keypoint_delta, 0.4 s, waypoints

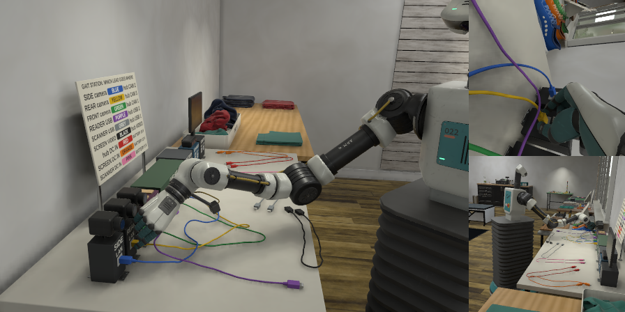R -226 474 820, -66 74 7, -11 0 -99, 5, tips 15 32 124, 16 59 126, 7 45 63, -10 43 56, -22 42 51. Base. Camera 1325, 1 28 96, 100 -2 0

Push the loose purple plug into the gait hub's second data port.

R513473500511510507509510486t500495500i499509499m500499508r500498508l501498507 B500500500
